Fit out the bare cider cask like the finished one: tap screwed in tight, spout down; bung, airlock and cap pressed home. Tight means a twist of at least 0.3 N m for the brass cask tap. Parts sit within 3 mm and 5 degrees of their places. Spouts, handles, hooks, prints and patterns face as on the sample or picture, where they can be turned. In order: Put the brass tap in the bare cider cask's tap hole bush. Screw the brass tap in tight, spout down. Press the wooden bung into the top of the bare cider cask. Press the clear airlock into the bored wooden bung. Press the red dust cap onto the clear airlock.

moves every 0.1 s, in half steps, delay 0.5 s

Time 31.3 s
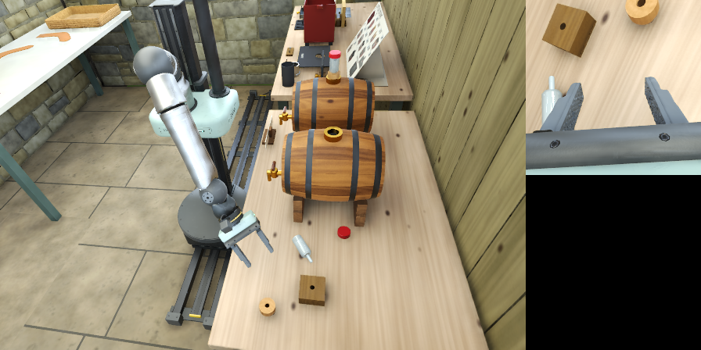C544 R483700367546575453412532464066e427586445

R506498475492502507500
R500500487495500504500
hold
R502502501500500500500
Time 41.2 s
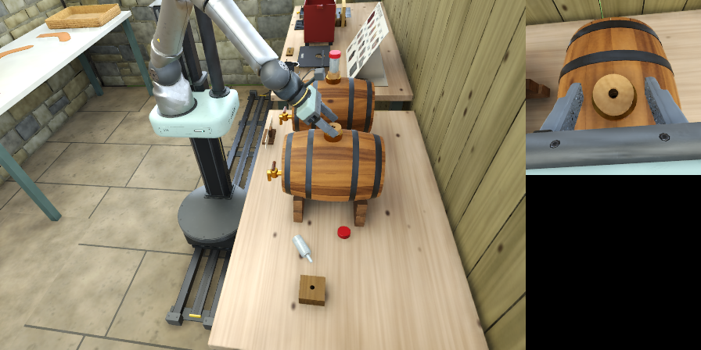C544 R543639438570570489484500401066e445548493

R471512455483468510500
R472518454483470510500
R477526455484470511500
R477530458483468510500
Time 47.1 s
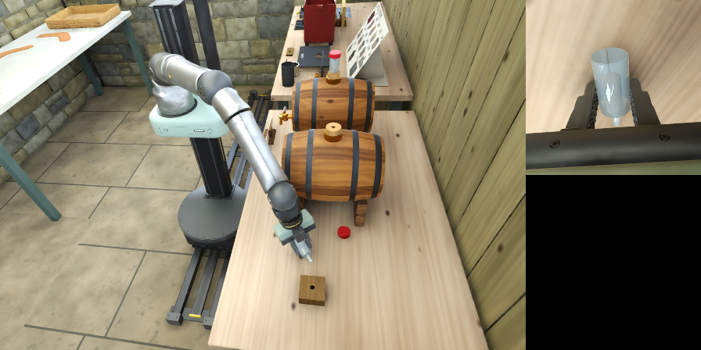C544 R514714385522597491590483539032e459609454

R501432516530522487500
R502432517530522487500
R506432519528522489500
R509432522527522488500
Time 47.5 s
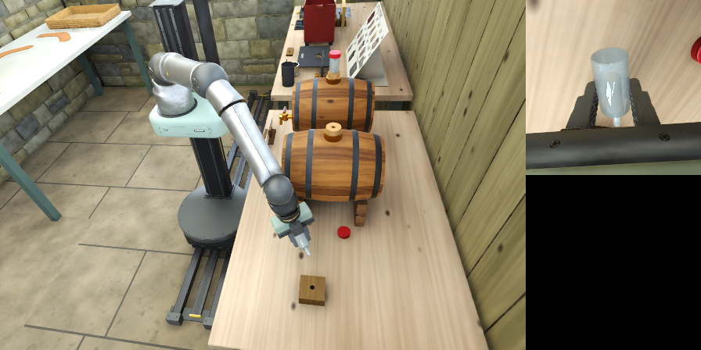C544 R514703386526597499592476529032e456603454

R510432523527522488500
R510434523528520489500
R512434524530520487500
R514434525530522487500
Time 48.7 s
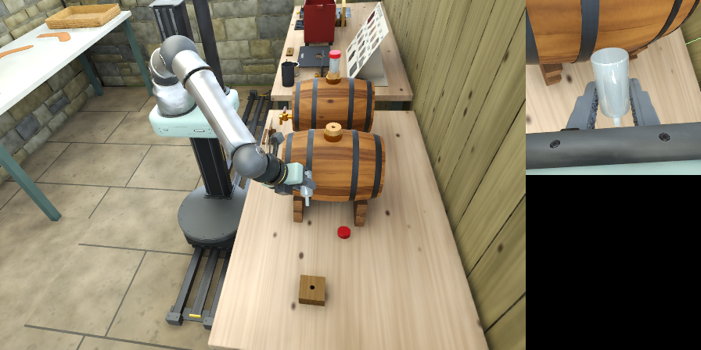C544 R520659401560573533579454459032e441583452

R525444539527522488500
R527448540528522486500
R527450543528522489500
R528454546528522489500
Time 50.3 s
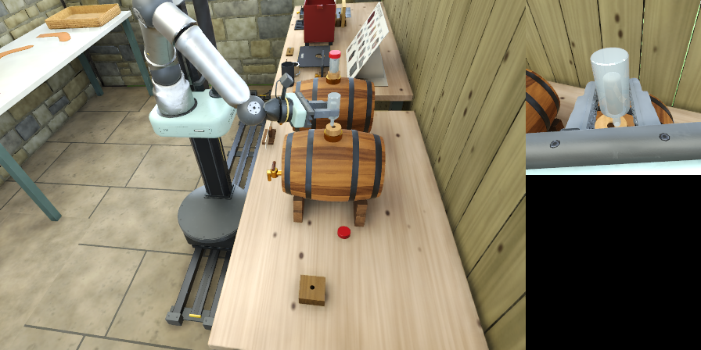C544 R542623437596519519520498402032e428556468

R500502500
R501506498
R502514497
R501518498
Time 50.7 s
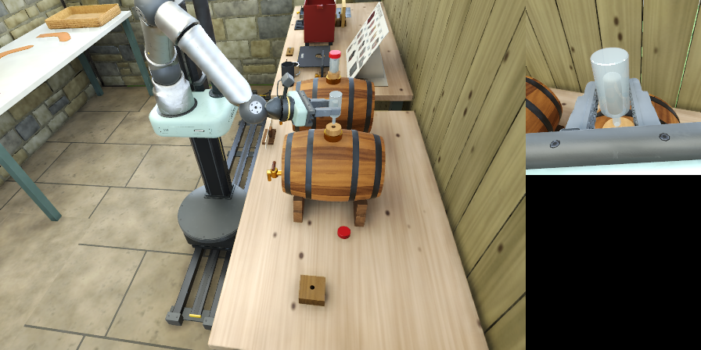C544 R543623439597517518518500402032e429556468

R500518500
R500520500
R500524500
R500524500
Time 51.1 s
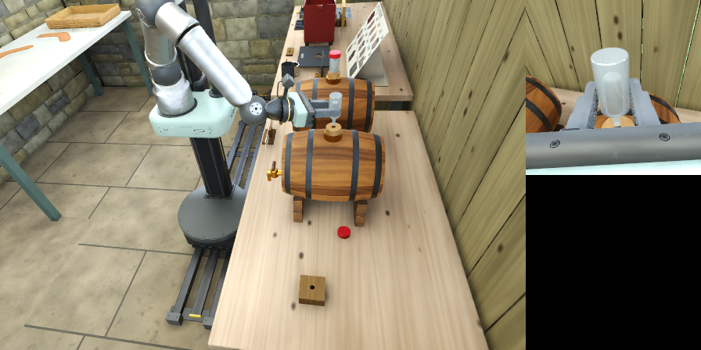C544 R543624438597517518518500402032e429556468

R500522500
R500522500499500502500
R500520500499500504500
R501526498500500507500
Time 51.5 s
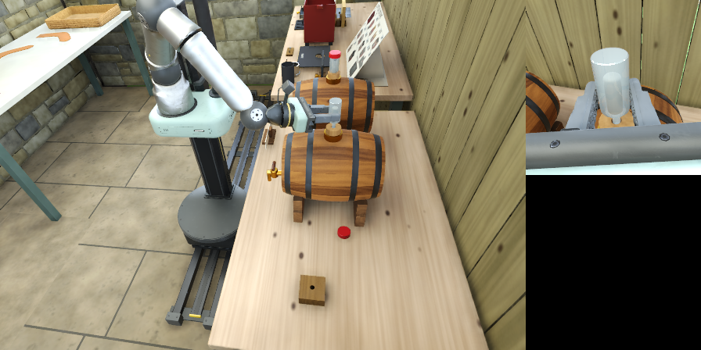C544 R543629438597517518518500402032e430558466

R501534498498500509500
R501536498
hold
hold
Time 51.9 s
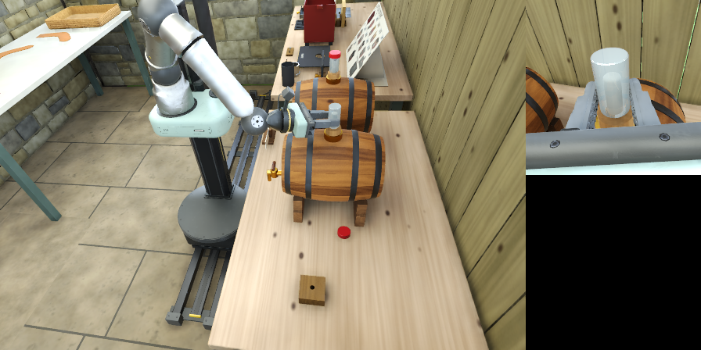C544 R543632438597517518518500402032e431561464

R501524498501500506500
R500514500500500503500
R500508500499500502500
R500502500
R500500500
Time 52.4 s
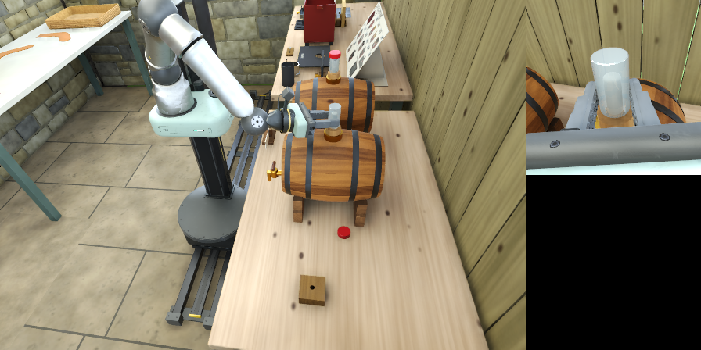C544 R543632438597517518518500402032e432561464

R500498500
hold
hold
R500498500500500500524
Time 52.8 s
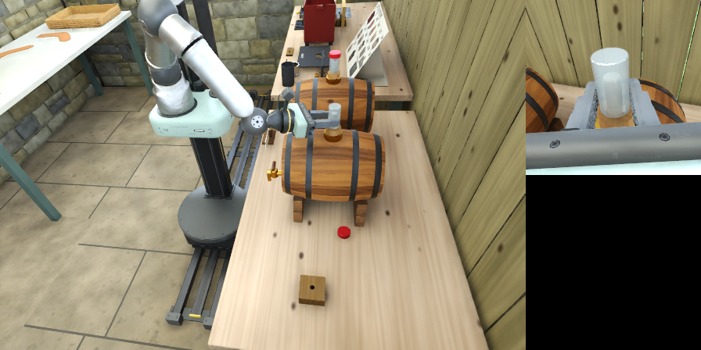C544 R543632438597517518518500402032e431561464

hold
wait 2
R494498498
R482490497
R465486486500500503506
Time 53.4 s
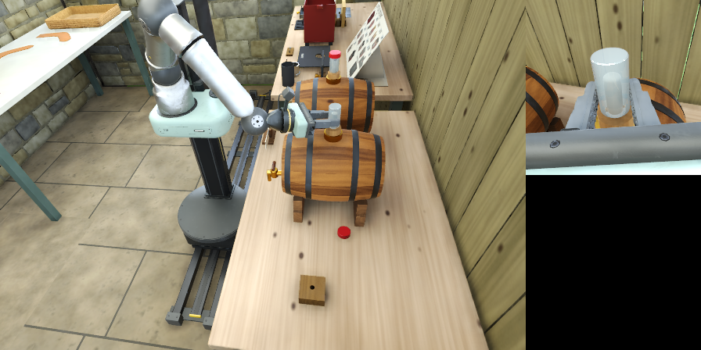C544 R543632438597517518518500402034e431561464

R450488467501502506500
R448502446498502509500
R455524426498502513500
R468544413498502513500
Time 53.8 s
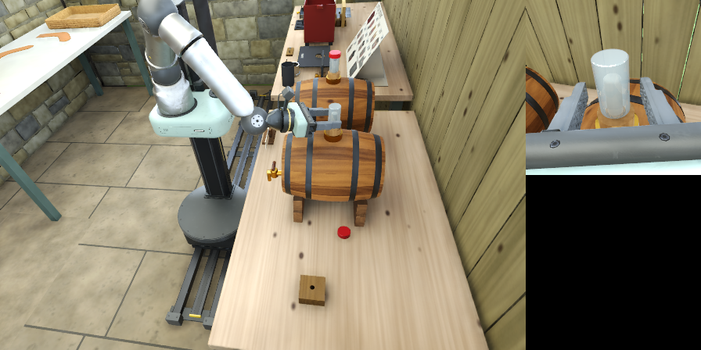C544 R543632438597517518518500402056e431560464

R478556410498502513500
R485562416499502514500e522550464
R490568420498502516500
R495574426496502515500
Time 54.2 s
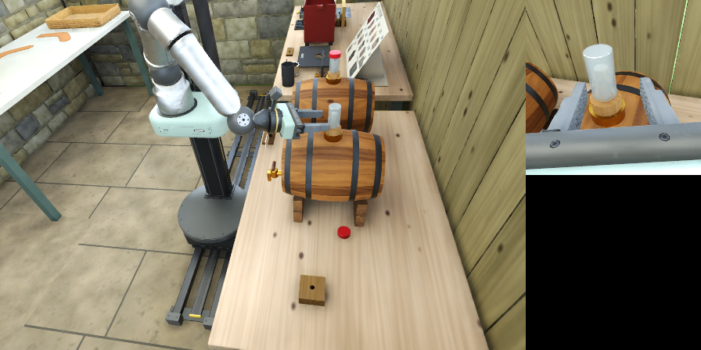C544 R533630431596521517517500402056e426557465

R499580429498504513500
R503586437498504513500
R507592445498502513500
R509594454499502514500
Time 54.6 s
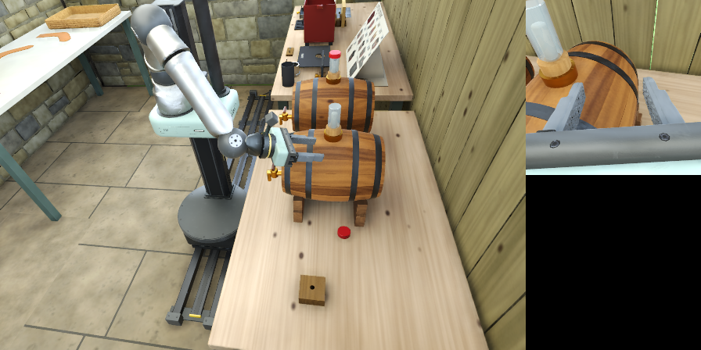C544 R528641412594532516516501401062e428566457

R511598466498504516500
R517600480496504515500
R522604491498504513500
R525602506498504513500e540564503
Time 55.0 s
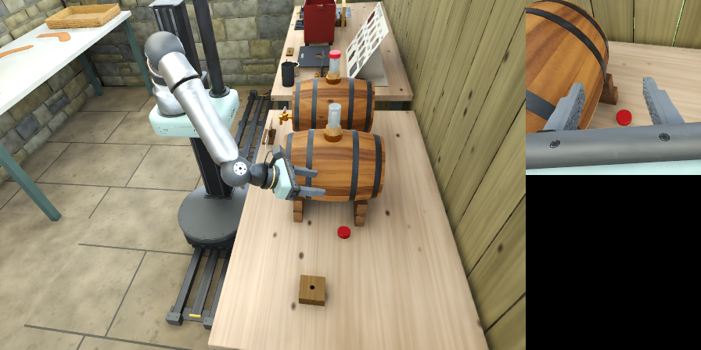C544 R527659397590542513514501401062e433581449

R524600521496502515500
R524588531498502513500
R520572533499504512500
R517548530498502509500
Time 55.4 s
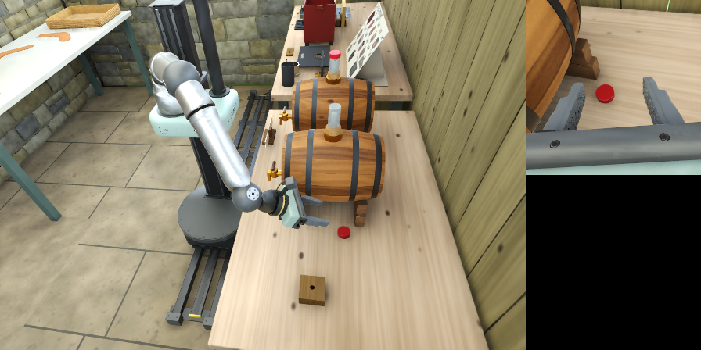C544 R530680389585552511513501401062e440599445

R512530524498500506500
R505518514
hold
hold
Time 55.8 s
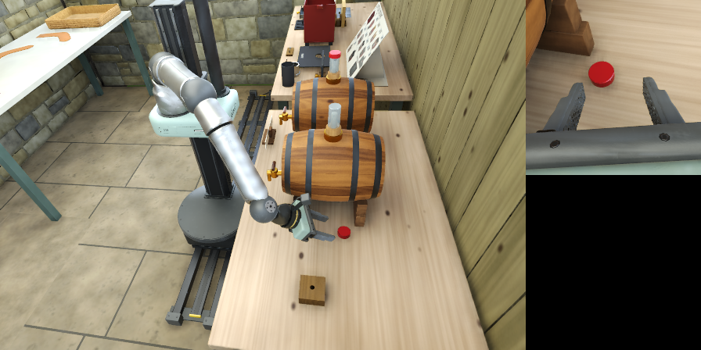C544 R535702393579560509511501401062e448611446

hold
hold
R519506502
R538512503
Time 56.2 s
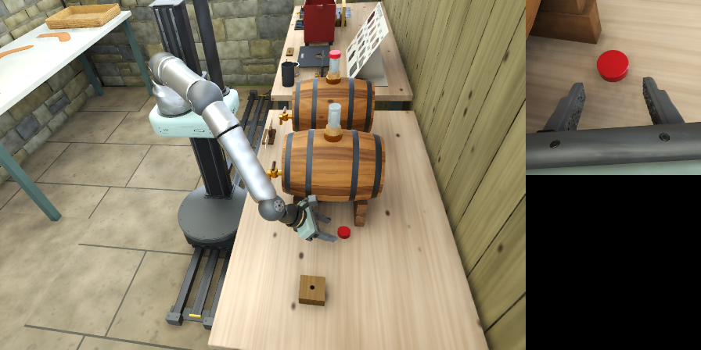C544 R538710398576564508511500401062e452614448

R545518507
R542516504
R533514503
R523508502
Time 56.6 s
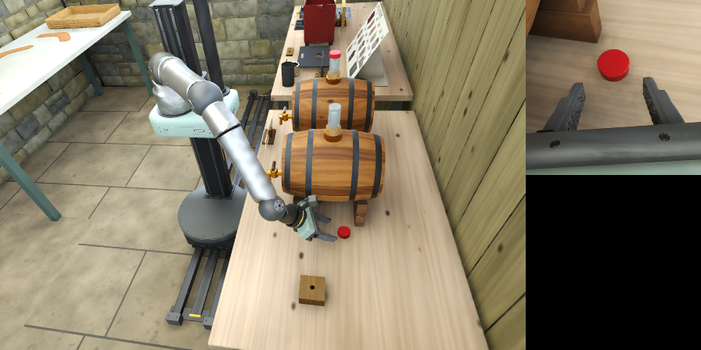C544 R538710398576564508510500401062e452614448

R510502500
hold
R500500500
R500500500500500500460
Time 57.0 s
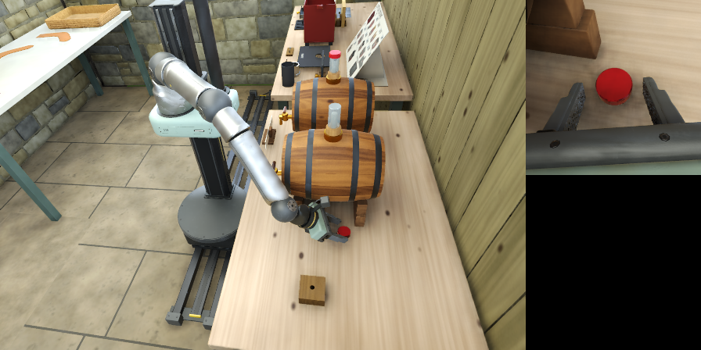C544 R548714399576564508511500401062e456622451

R500500500500500500460
R500500500500500500460
R500500500500500500490
R500500500500500500490
R500500500500500500490
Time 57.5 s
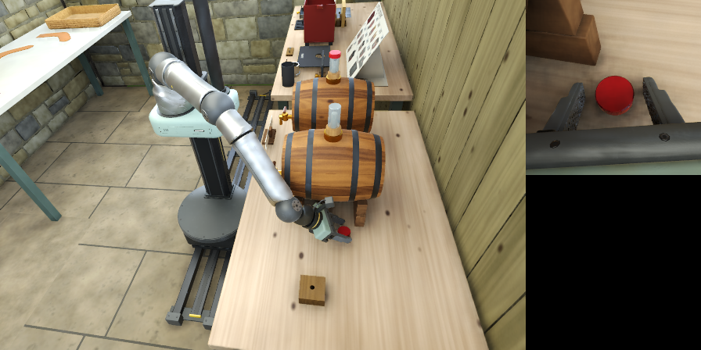C544 R550714399576564508511500401062e458625452

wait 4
R486496499
R472486494500502500500
R462464481
R460442473500504500500
R459422469502506501500
R462408471502506501500e479418504
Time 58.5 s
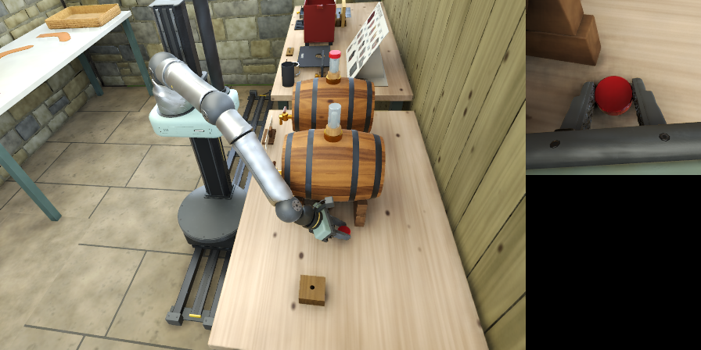C544 R550714399576564508511500401039e458625452

R466400479500506500500e480412510
R468398489500506500500e481410516
R471396498500506500500
R474398508500506500500
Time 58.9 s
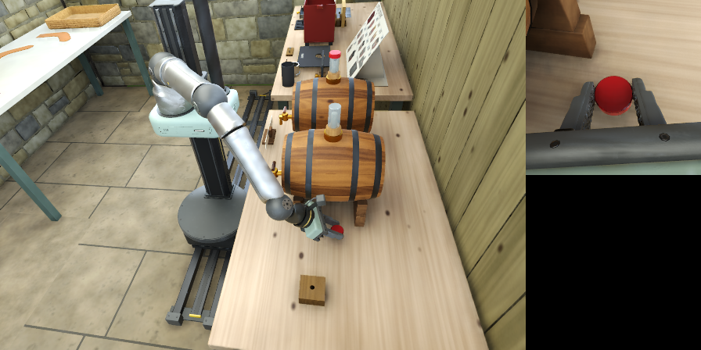C544 R542707396577564506508500400039e453615449

R476398519500506500500
R480398527502504501500
R483402535502504501500
R487406543500506500500
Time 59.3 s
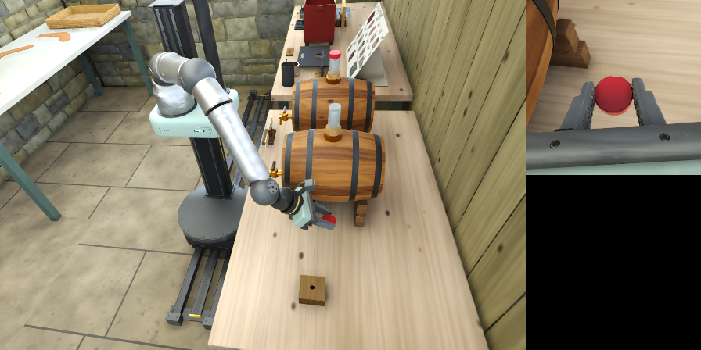C544 R534686391577564502503500400039e449595451

R489408552500506500500
R492410557500506500500
R496414562500506500500
R497416568502506501500e482434577
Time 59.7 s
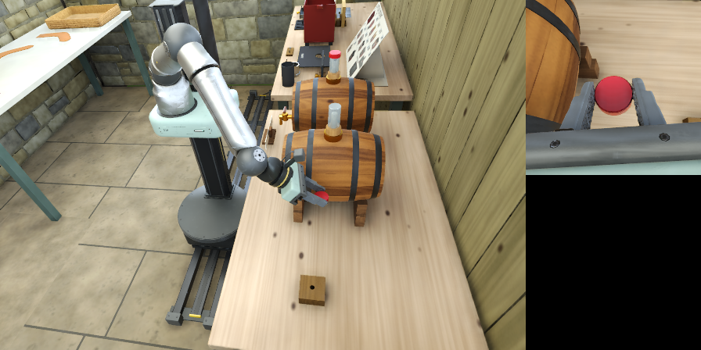C544 R529663395577564499499500400039e443575458

R500422573502506501500
R505428576500506500500
R510432580500506500500
R516438582500506500500
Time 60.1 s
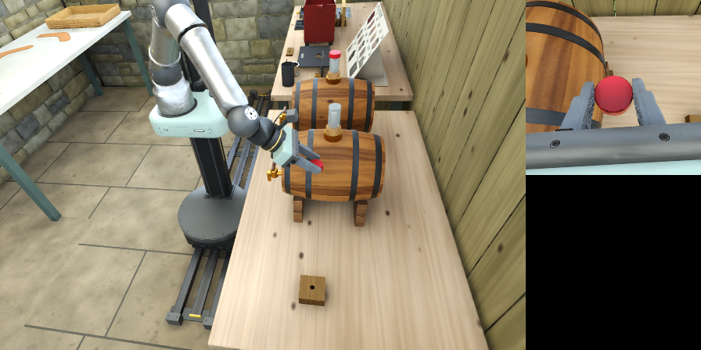C544 R527642405577564495494500400039e438557471

R522456574
R525472559500504500500
R525490536
R521502518
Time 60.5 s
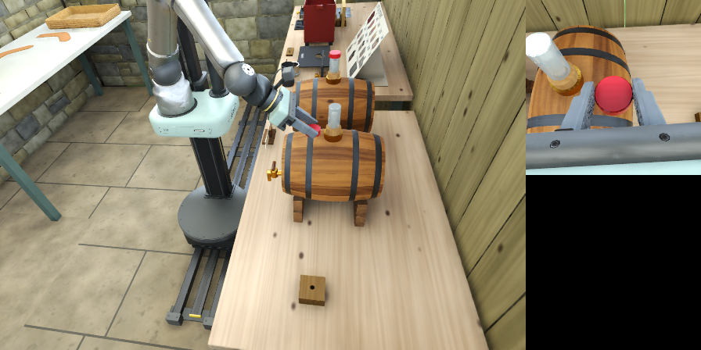C544 R526625421576564491489500401039e432543488

R514504505
hold
hold
hold
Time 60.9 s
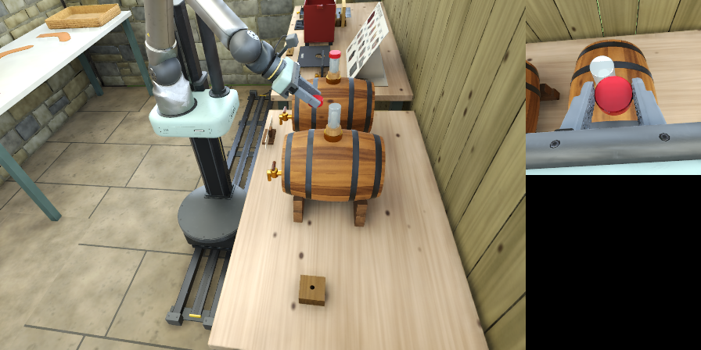C544 R531615437576564488485500401039e428537501

hold
hold
R515502496
R530502493
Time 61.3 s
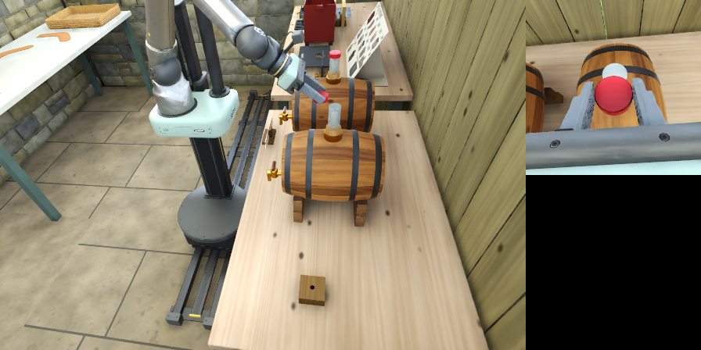C544 R534615440576564488484500401039e429537501

R538506493
R535506494
R526508495
R518510496
R510510500
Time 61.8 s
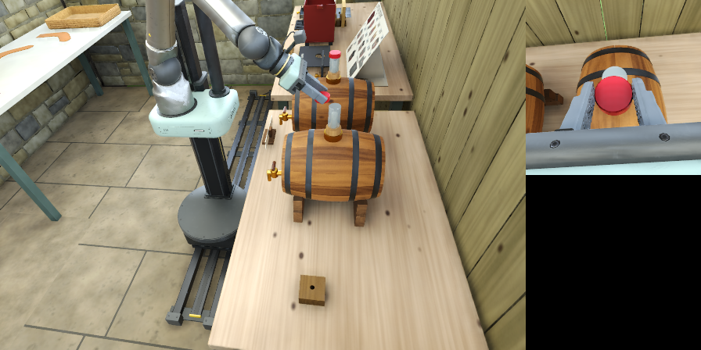C544 R536615439576564488485500401039e430538501

R504512501
R500514500
R498516499
R500518500
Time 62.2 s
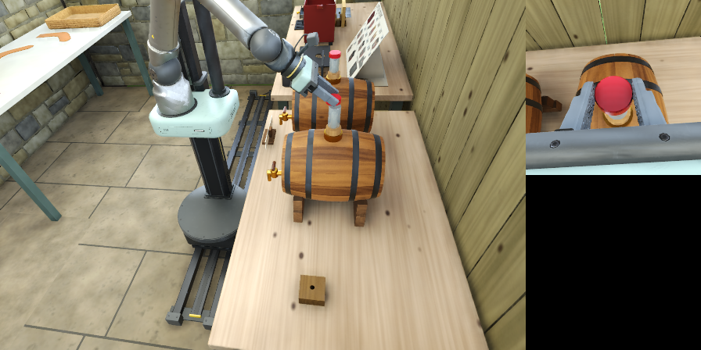C544 R543617438576564488484500401039e435540498

R501518498
R501518498500500503500
R500518500
R502528501501500506500
